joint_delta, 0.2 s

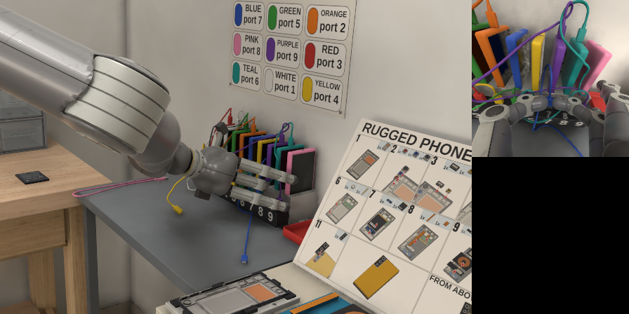R joints 75 108 60 106 6 -69 25, 714 -227 71, 85 -35 -39, -34 -94 10, 7, tips 0 -17 159, 30 95 176, 0 13 160, -30 95 176. Torso joints 913. Base. Camera -263 -810 473, 80 53 -29, 56 -83 4

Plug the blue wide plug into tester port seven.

R498502499495497503502493t500516489i500500500m500475483r500500500 B500500500
